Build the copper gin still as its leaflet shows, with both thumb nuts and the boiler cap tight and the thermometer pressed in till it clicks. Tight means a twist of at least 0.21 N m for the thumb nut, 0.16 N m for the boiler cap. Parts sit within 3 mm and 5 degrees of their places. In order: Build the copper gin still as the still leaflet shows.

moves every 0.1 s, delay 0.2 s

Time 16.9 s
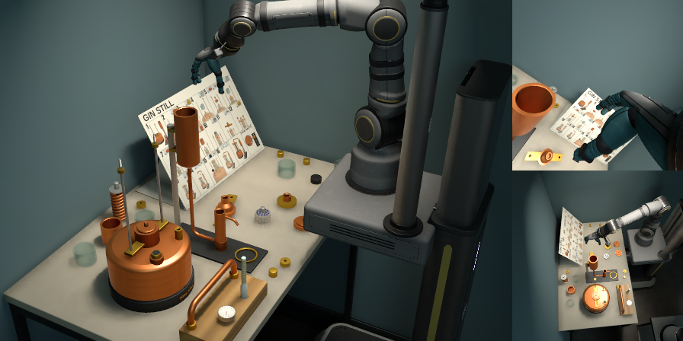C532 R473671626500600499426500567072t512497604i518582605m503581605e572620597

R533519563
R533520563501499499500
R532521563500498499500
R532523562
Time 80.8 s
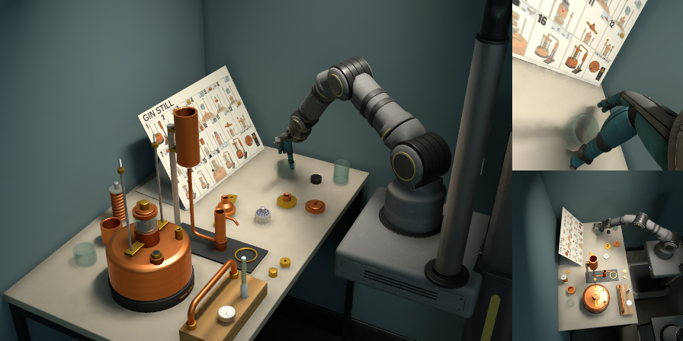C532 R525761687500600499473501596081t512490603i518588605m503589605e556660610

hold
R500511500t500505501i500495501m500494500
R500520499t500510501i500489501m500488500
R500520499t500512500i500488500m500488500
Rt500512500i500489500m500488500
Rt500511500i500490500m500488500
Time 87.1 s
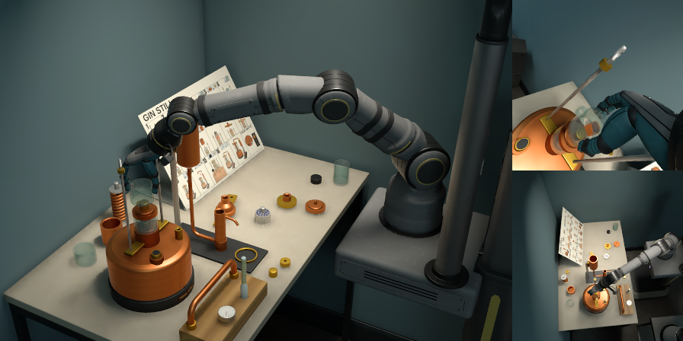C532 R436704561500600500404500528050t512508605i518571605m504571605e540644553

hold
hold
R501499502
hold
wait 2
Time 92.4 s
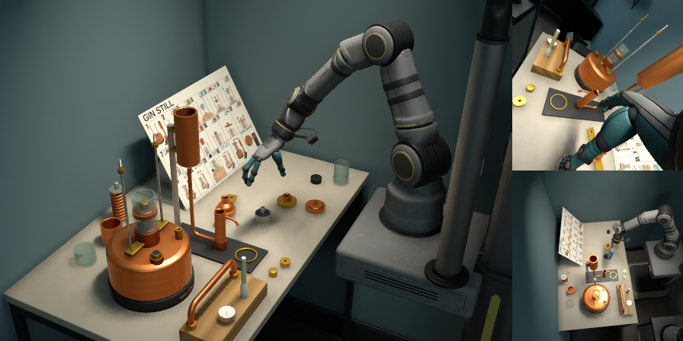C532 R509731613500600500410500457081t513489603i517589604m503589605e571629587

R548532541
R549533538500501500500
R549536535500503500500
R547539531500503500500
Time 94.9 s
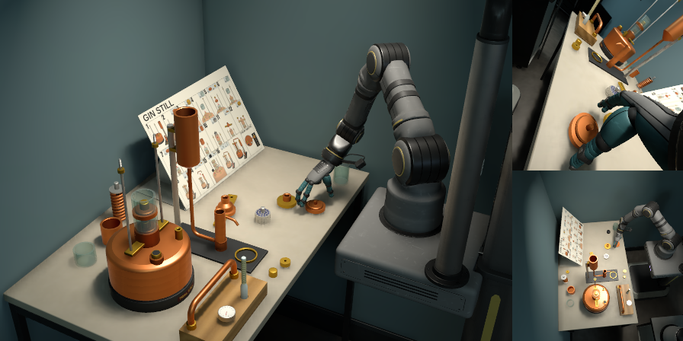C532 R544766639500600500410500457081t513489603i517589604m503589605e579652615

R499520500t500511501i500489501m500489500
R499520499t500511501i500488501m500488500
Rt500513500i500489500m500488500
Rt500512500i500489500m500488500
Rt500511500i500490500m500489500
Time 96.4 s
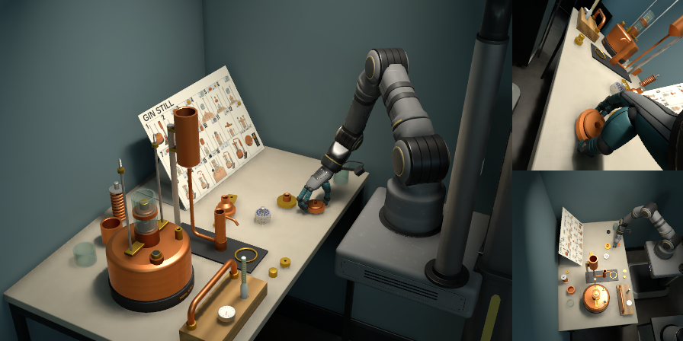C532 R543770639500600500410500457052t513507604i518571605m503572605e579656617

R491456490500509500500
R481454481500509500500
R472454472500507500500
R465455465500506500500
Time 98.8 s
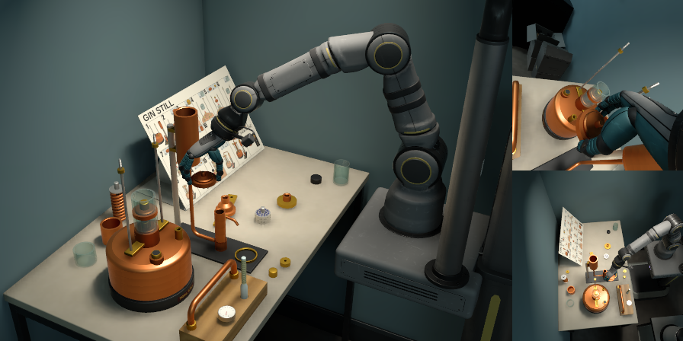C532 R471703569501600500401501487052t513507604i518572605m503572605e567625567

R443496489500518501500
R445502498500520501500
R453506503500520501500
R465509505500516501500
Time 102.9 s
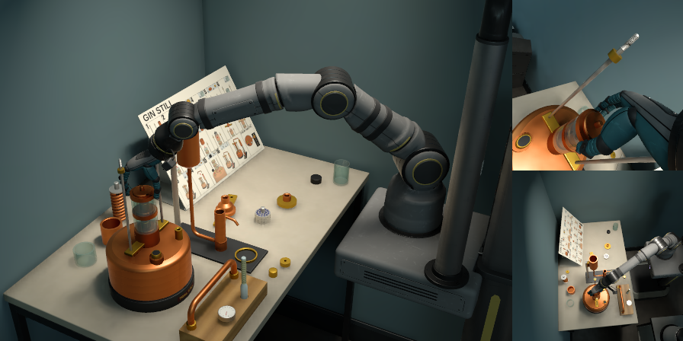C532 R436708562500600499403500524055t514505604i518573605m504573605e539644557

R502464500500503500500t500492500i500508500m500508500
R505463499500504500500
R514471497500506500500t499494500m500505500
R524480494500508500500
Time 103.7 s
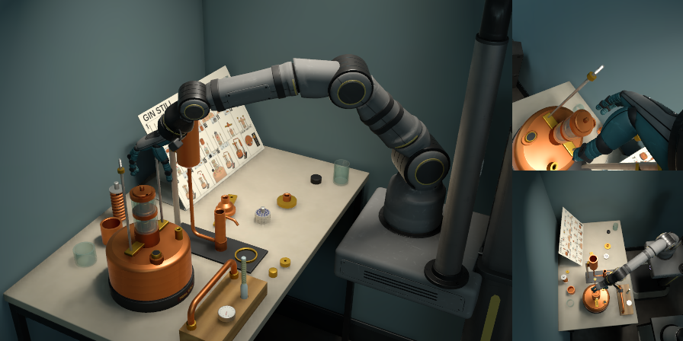C532 R445694559500600500407500536072t513497605i518582605m504582605e547637554

R556535495500519499500
R550545501500521499500
R543553507500522499500
R537558512500522500500
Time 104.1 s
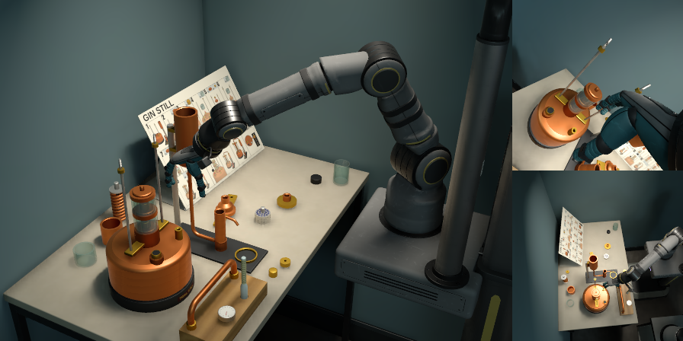C532 R464702555500600500415500553072t513497605i518582605m504582605e561628549

R534560516500521500500
R533560517500520500500e489513474
R536559517500519500500
R539557517500518500500
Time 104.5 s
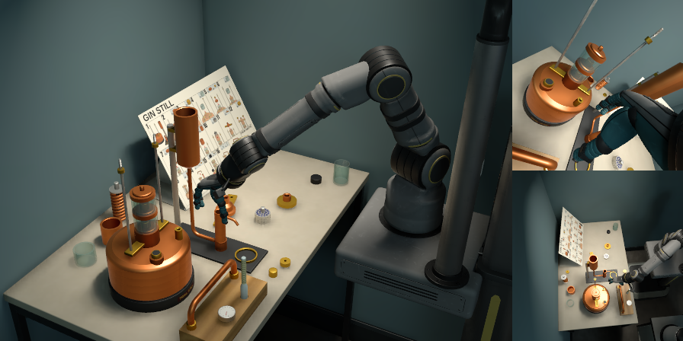C532 R475719557500600500429500570072t513497605i518582605m504582605e562629544

R543553517500516500500
R545550517500514500500
R548549516500512500500
R549548515500512499500
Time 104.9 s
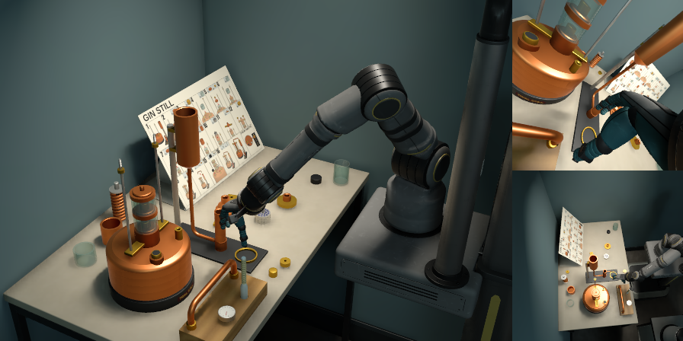C532 R488738563499600500445500583072t513497605i518582605m504582605e558634535

R545547513500514499500
R539545511500515500500
R527537508500514500500
R516527506500512500500
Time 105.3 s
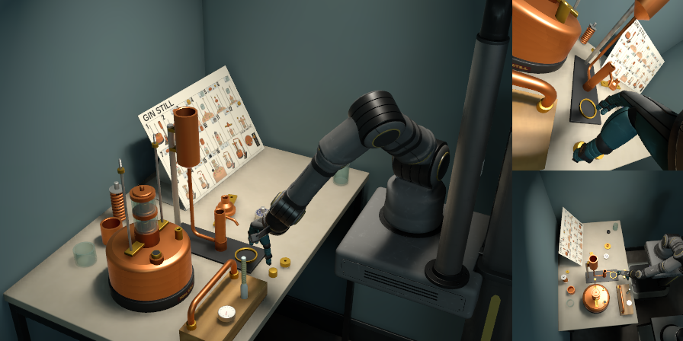C532 R503754567500600500457500590072t513497605i518582605m504582605e556642524

R507516503500508500500
R503509502500505500500
hold
hold
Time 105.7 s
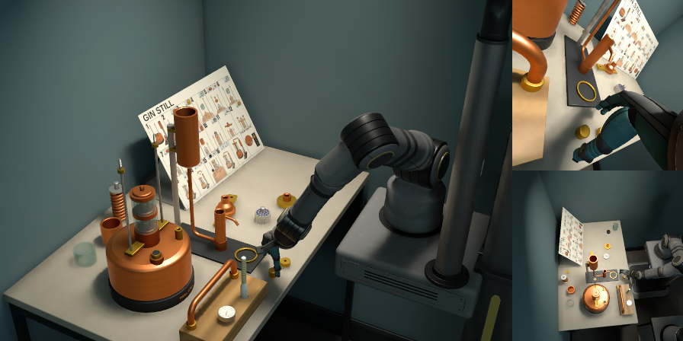C532 R511765569499600500471500596072t513497605i518582605m504582605e553651519

hold
R500500501
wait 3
R500502501t500503500i500498500m500497500
R500505501t500505500i500496500m500495500
R500507501i500496500
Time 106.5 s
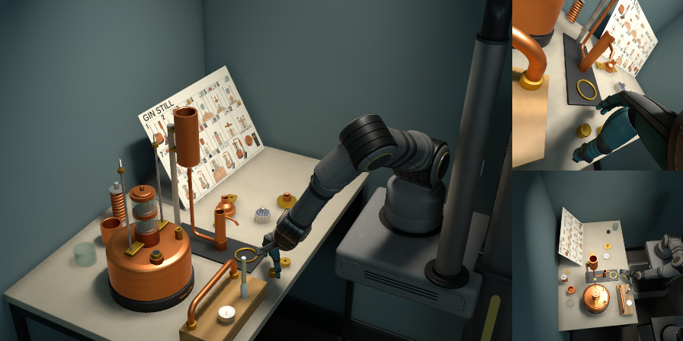C532 R511766569499600500473500596072t513497605i518582605m504582605e552652518

R500508501t500504500i500496500m500495500
R500508501t500504500i500496500m500495500
R501508501t500505500i500496500m500495500
R500507501i500496500m500495500
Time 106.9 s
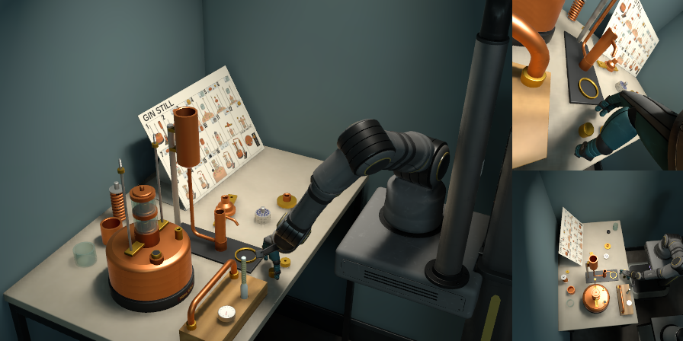C532 R511768569499600500473500596063t513502605i518577605m504577605e551654518

R500506501t500504500i500496500m500495500
R500505501t500504500i500496500m500495500
R500504501t500504500i500496500m500495500
R500503501t500504500i500496500m500495500
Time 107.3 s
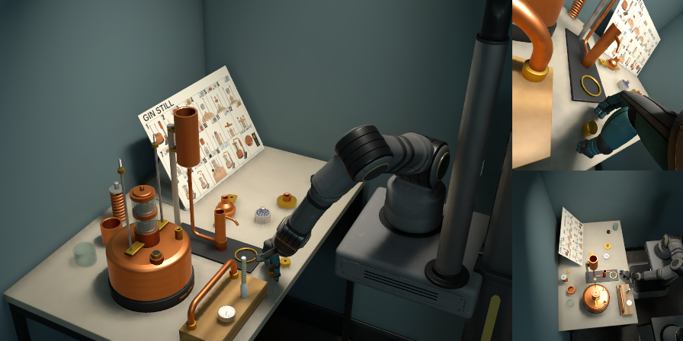C532 R511771569499600500473500596051t513507605i518572605m504570605e550656517

Rt500504500i500495500m500495500
Rt500504500i500495500m500495500
Rt500504500i500495500m500495500
Rt500504500i500495500m499495500
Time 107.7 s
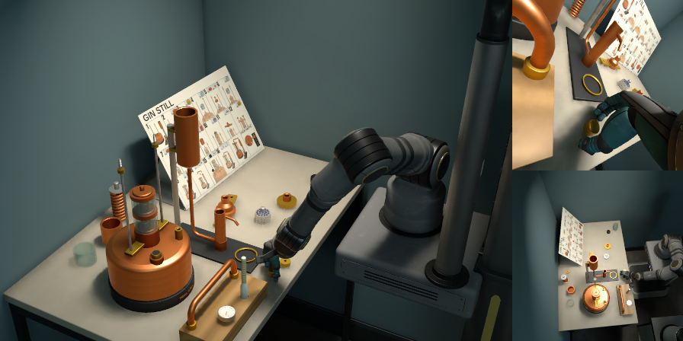C532 R511772569499600500473500596041t513511605i517567605m504564605e550658516

Rt500504500i500495500m499495500
Rt500504500i500494500m500495500
Rt500505500i500494500m500495500
Rt500505500i500494500m500495500
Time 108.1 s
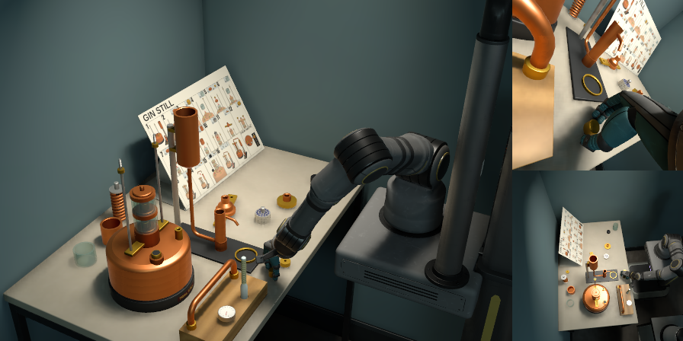C532 R511772569499600500473500596031t513516605i517561606m503558605e550658516

Rt500505500i500494500m500495500
Rt500505500i500494500m500495500
Rt500505500i500494500m500495500
Rt500502499i500498499m500499499
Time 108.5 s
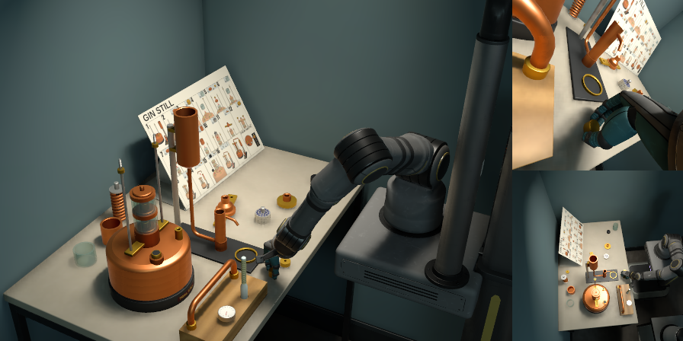C532 R511772569499600500473500596020t513520605i517554606m503553605e550658516

Rt500506498i500496498m500499498
Rt500511497i500495497m500498498
Rt501512497i500494498m500497499
R500493501500499500500i500493498
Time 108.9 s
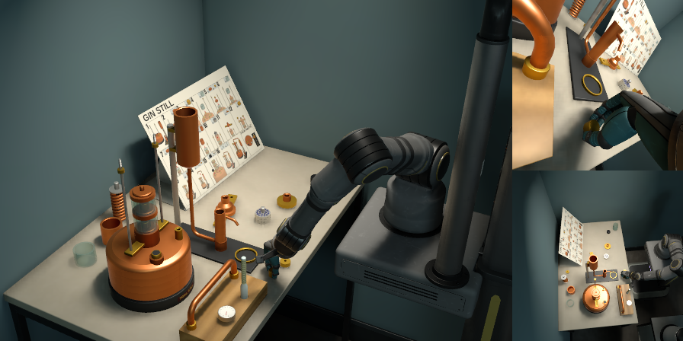C532 R511772569499600500473500596017t513522604i518551605m503551605e550658516

R500482501500496500500m501496499
R499469500500491500500t501506499i499495499m501497499
R498459500499486500500
R493452499500483500500
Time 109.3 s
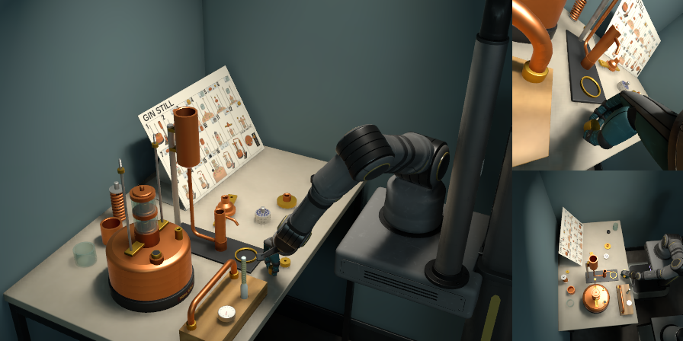C532 R511768569499600500470500596015t513523604i518551605m503551605e551656516

R484448497500482499500t500509498i500494498
R474447494500482500500t500510498
R465447493500483500500t500511497i500493498m500497499e515458545
R459448492500484500500t501511497e511465547
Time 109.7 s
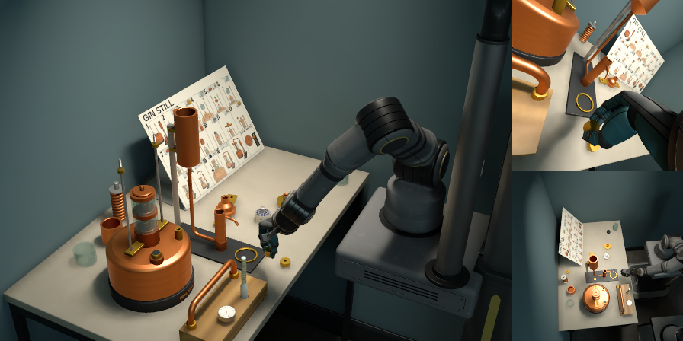C532 R508753568500600500453500588016t513522604i518551605m504550605e559644520

R455448492500486500500
R454449491500486500500m500496498
R453450489500486500500
R454450489500485500500
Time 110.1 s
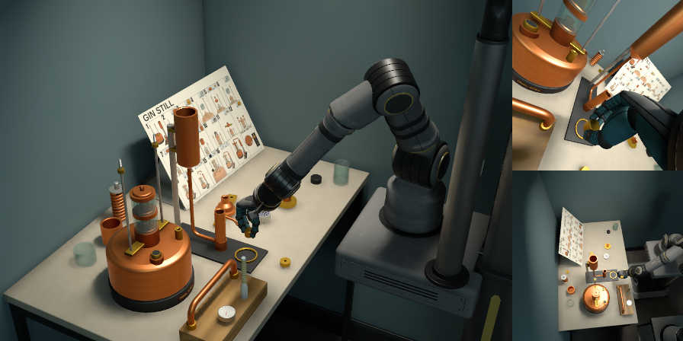C532 R494736565500600500438500578015t513523604i518552606m504551605e564631535

R454450488500484501500
R455449487500482501500
R455449486500481501500
R454451488500480500500
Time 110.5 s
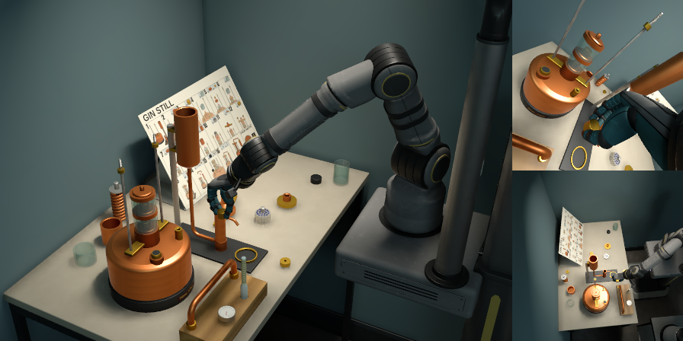C532 R481722562500600500427500568015t513523604i518552606m504550605e564627544

R451455491500480500500
R446461497499481500500
R442468503499483500500
R441477509499485501500
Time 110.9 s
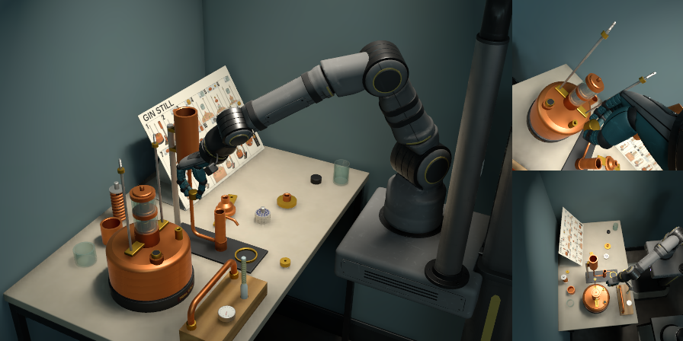C532 R465705557500600500414500551015t513523604i518552606m504550605e561628549

R444485512500487501500
R453493513500490501500
R465500511500493501500
R478504508
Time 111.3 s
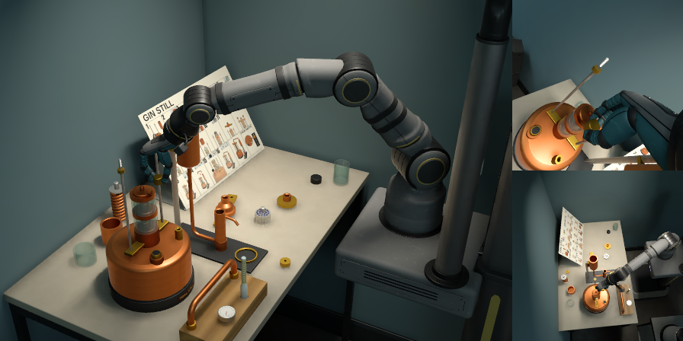C532 R444696560501600500406501533015t513523604i518552606m504550605e549635553

R488506505
R494504503500499501500
hold
hold
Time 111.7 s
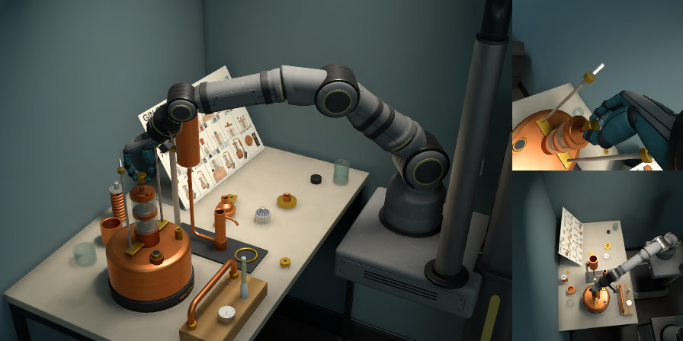C532 R436697562500600500404500529015t513523604i518552606m504550605e541643556

hold
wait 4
R501501500
R501503500
R501506500
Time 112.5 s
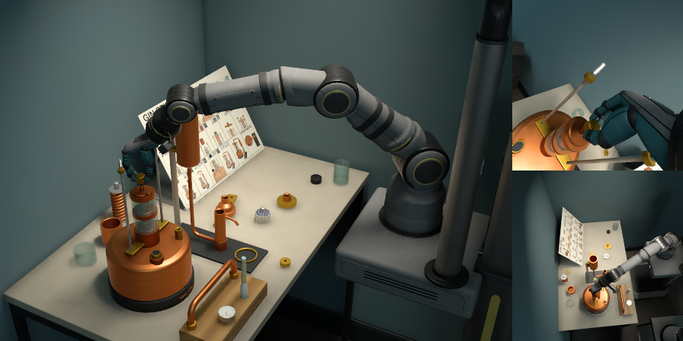C532 R436698562500600500404500528015t513523604i518552606m504550605e540643556

R501508500
R501510501
R500510501
R500509501
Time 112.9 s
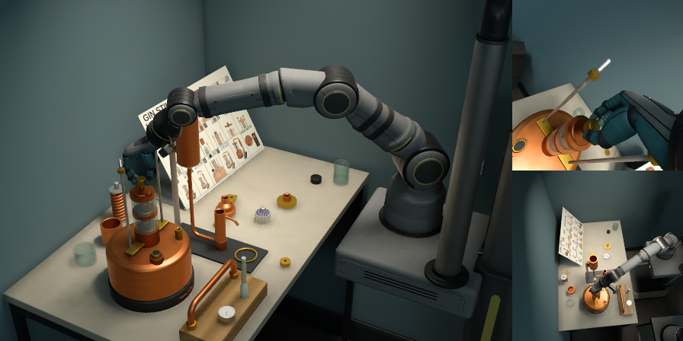C532 R436700562500600500404500528015t513523604i518552606m504550605e540643556

R500507501
R501504501
hold
hold
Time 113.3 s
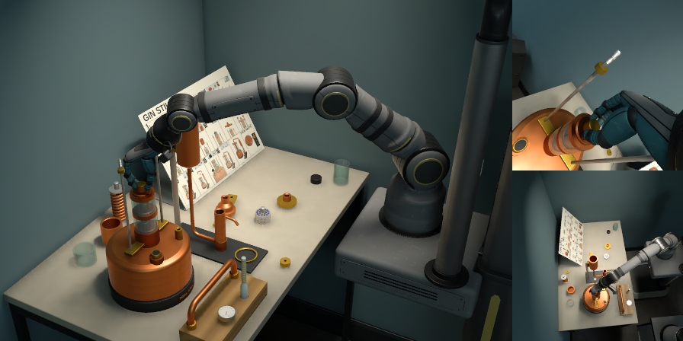C532 R436703562500600500404500528015t513523604i518552606m504550605e540644556

hold
R500500501t500505499i500496499m500499500
R500501501t499500500i500499500m500499500
R500500501t500499500i500501500m500501500
R501498501t500499500i500502500m500502500
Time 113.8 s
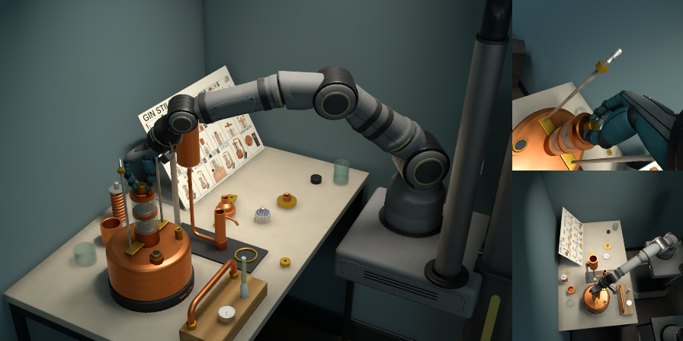C532 R436703562500600500404500528016t513523604i518552606m503551605e540644556

R501487501t500498500i500503500m500503500
R502476500t500497500i500503500m500503500
R507469498500498500500t500492500i500510500m500510500
R515469496500496499500t500487500i500514500m500513500
R528470491499493500500t500484500i500518500m500519500
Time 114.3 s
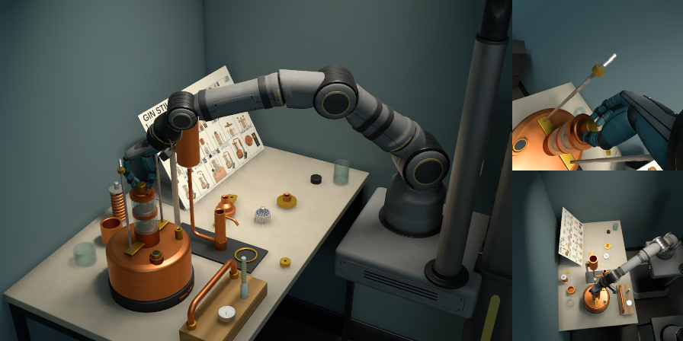C532 R436701562500600500404500528020t513521605i518554606m503553605e540643556

R539472484499490500500t500482500i499518499m500519500
R547474474500486500500t500483500i499518500m500520500
R549478464500482499500t500485499m500516500
R547482455500479499500t500492499i500506500
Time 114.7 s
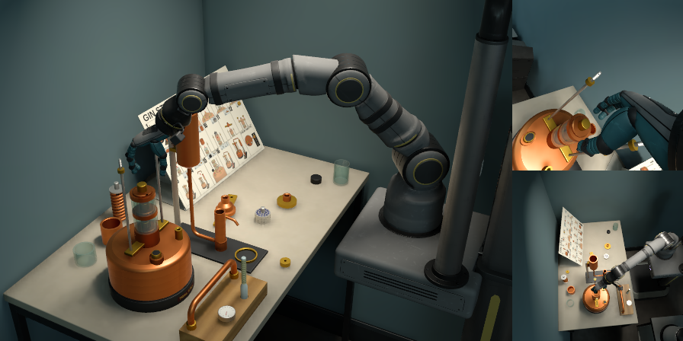C532 R443690559500600499402500522056t513504605i518573606m503572606e548635556

R544485449500477499500i500504499
R541488444500476499500
R538490441500475499500
R536491439500475499500
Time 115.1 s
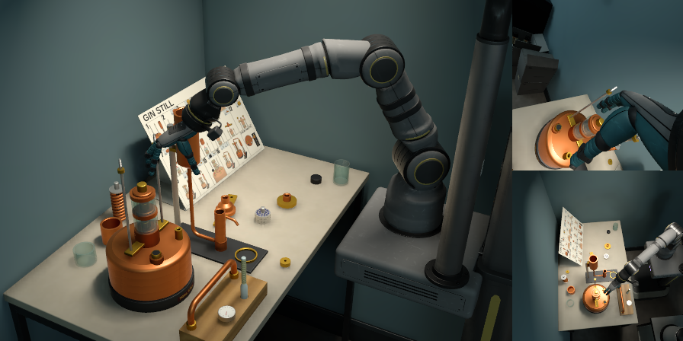C532 R457684547500600500400500504081t513491604i518586605m503587606e562626557

R534492438500476500500
R531493437499477500500
R528494436499477500500
R524496435499478499500
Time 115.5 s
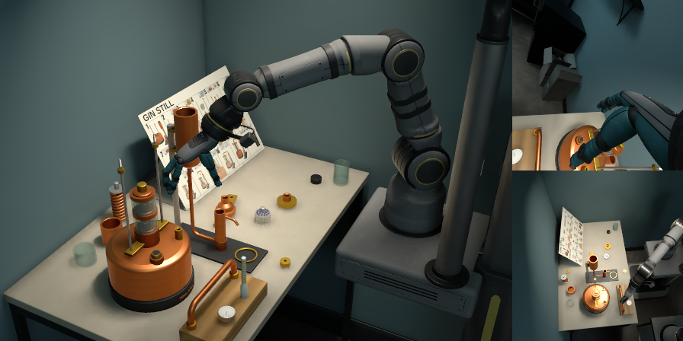C532 R471681525500600500404500472081t513491604i517587605m503588606e570623556

R521498434500478499500
R517499434500480499500
R514500436500481500500
R511501446499485500500
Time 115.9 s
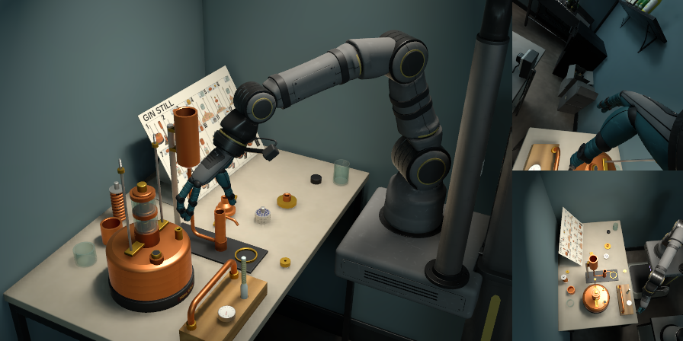C532 R478679506500600500413500452081t513491604i517587605m503588606e570624553

R508502459499488500500
R505501476499493500500
R503500488
hold
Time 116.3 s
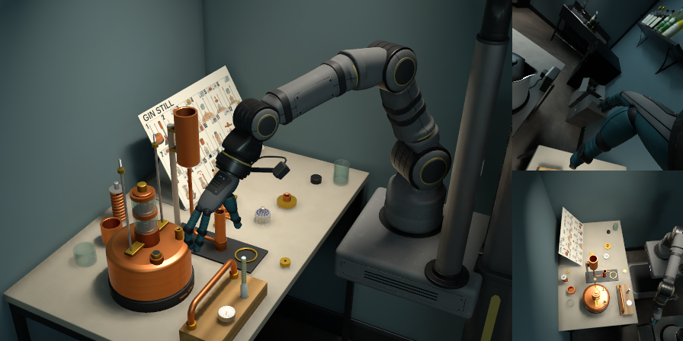C532 R482680485501600501424501435081t513491604i517587605m503588606e564627548

hold
hold
hold
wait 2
R499499502
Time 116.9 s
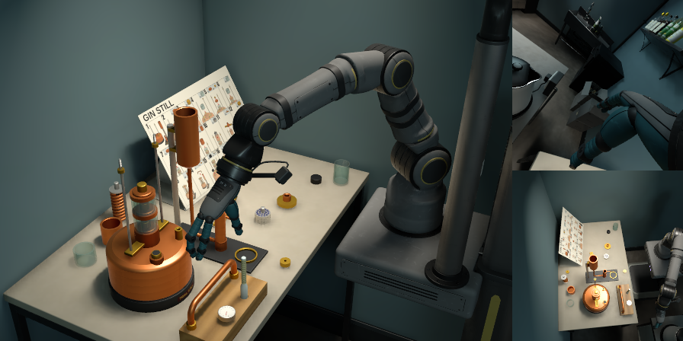C532 R483680480501600500427500431081t513491604i517587605m503588606e563627547

hold
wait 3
B506498498
B515495496
B526492493
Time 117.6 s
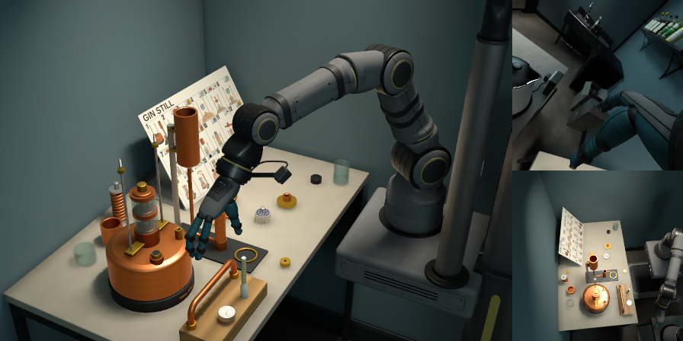C532 R483680480501600500427500431081t513491604i517587605m503588606e563627547

B537489490
B546486488
B553483486
B559481484
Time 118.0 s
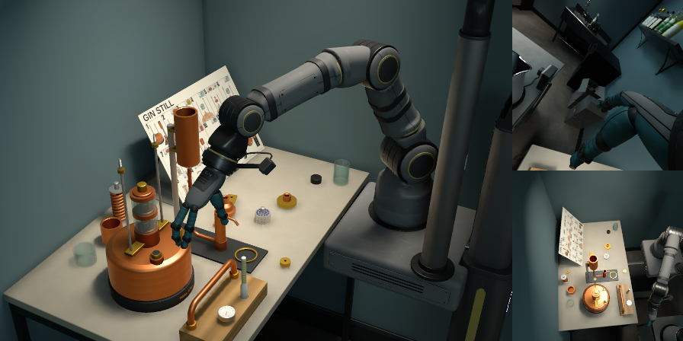C532 R474680490500600500426500433081t513491604i517587605m503588606e555627556

B563480483
B564479482
B564480482
B561481483
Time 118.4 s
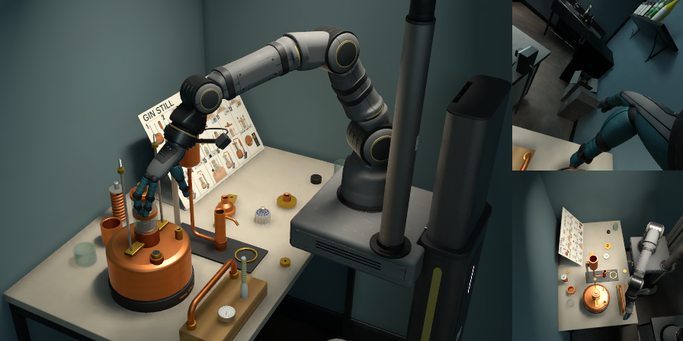C532 R454680515501600500423500436081t513491604i517587605m503588606e538627577

B557482485
B550484486
B542487488
B533490491
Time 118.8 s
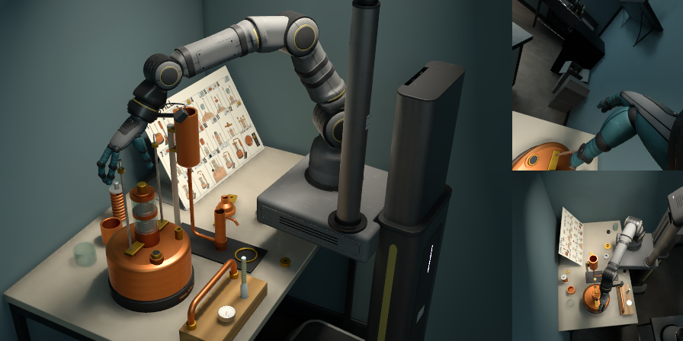C532 R433680542501600500420500440081t513491604i517587605m503588606e520627600

B523493494
B511496497
B509499499
B519500500
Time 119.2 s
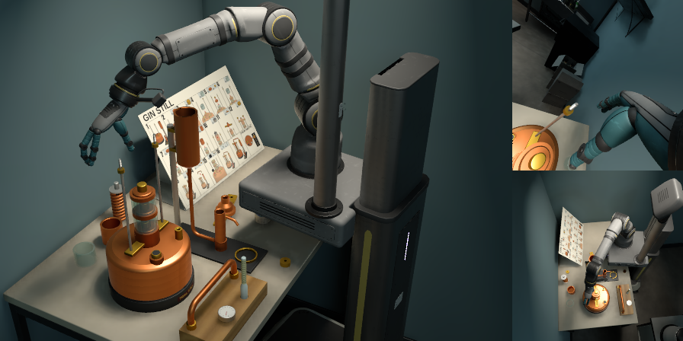C532 R423680557501600500418500442081t513491604i517587605m503588606e511627613

B533500500
B537500500
B530500500
B515500500
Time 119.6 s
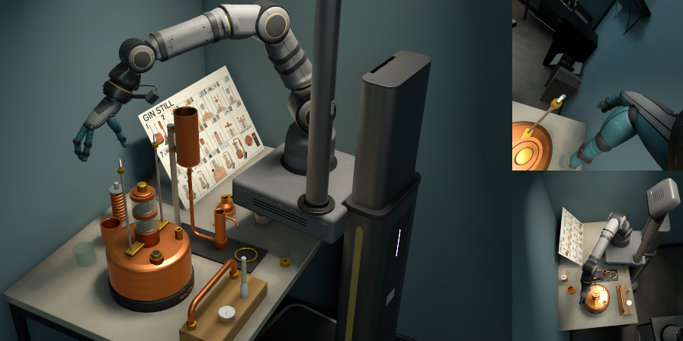C532 R418680561500600500418500443081t513491604i517587605m503588606e504627618

hold
hold
hold
hold
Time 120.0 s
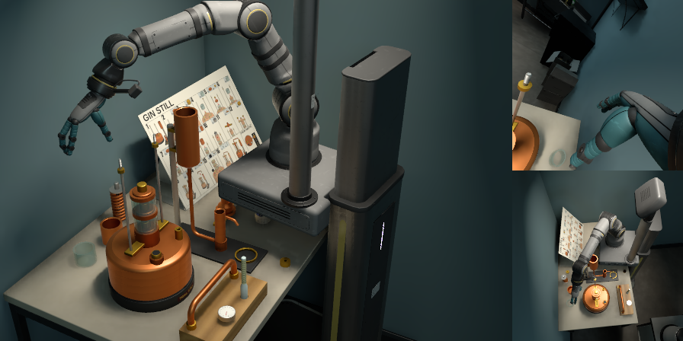C532 R409680569501600500418500443081t513491604i517587605m503588606e498627623

hold
hold
hold
R497510503500503500500
R494522504500507500500
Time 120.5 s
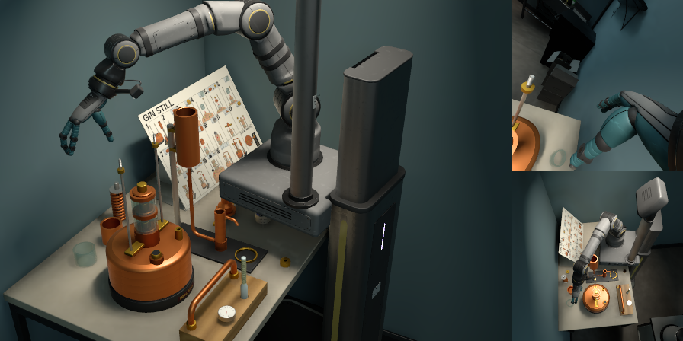C532 R409680568501600500418500443081t513491604i517587605m503588606e498627623

R491539507500512500500
R488550508500514500500
R486558511500514500500
R485561512500511500500
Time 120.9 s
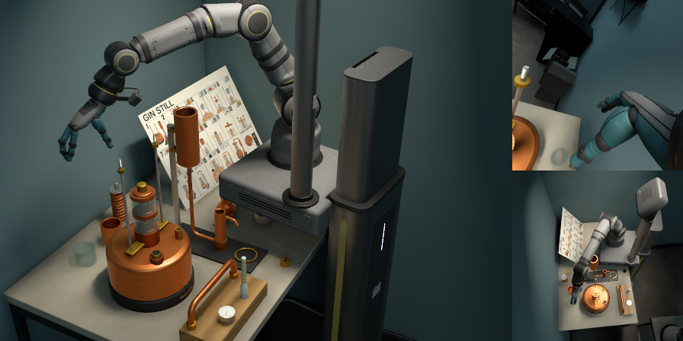C532 R408684569501600500416501446081t513491604i517587605m503588606e497628622

R484562514
R484562516500499501500
R484562519500491501500
R483562521500485501500
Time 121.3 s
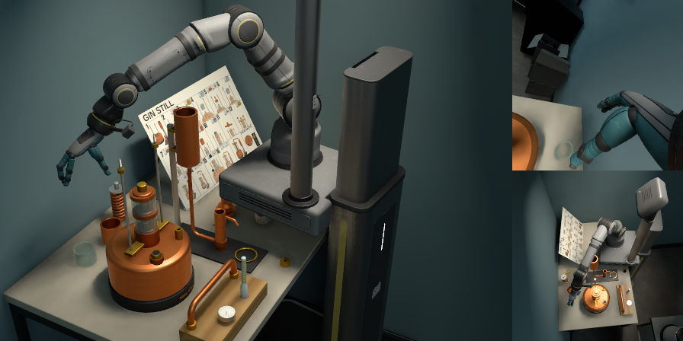C532 R403706572501600500408501460081t513491604i517587605m503588606e491632619

R483562521499481500500
R483562519499480500500
R484562516499479500500
R485562514499480501500
